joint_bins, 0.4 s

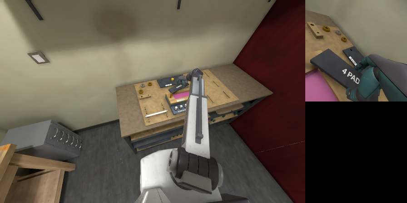R joints 22 87 159 31 -67 -58, 725 -171 954, -2 1 -100, 87 49 -1, 54, tips 15 12 122, 24 81 123, 7 81 123, -8 28 65, -17 31 57. Torso joints 686. Base. Camera 28 163 1658, 60 -6 -80, -9 -100 0

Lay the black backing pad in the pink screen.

144 127 81 115 144 161 106 128 128 128 128 128 128 128 128 128 128 128 128 128 128 128 128 128 128 128
